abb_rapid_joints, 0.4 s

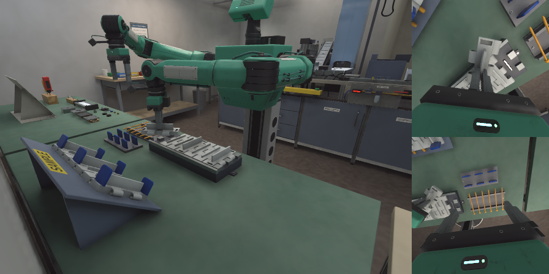R joints 114 56 -96 97 -75 102 -138, 577 -343 308, 0 0 -100, 0 -100 0, 110. L joints 91 6 -90 83 -89 90 24, 578 -86 145, 0 0 -100, -80 -61 0, 5. Torso joints 603. Base. Camera 1035 563 409, -69 -62 -38, -66 75 0
T_ROB_R: MoveAbsJ [113.9,55.9,-96.2,97.4,-75.0,101.6,-137.7], vmax, fine, tool0;
T_ROB_R: g_MoveTo 110.0;
T_ROB_L: MoveAbsJ [91.3,5.9,-89.8,82.7,-88.8,90.5,24.0], vmax, fine, tool0;
T_ROB_L: g_MoveTo 5.3;
Set_torso [603.2];
Set_base [0.0,0.0,0.0];

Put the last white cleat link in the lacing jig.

T_ROB_L: MoveAbsJ [91.1,1.5,-90.2,88.7,-88.8,89.7,73.1], vmax, fine, tool0;
T_ROB_L: g_MoveTo 0.3;
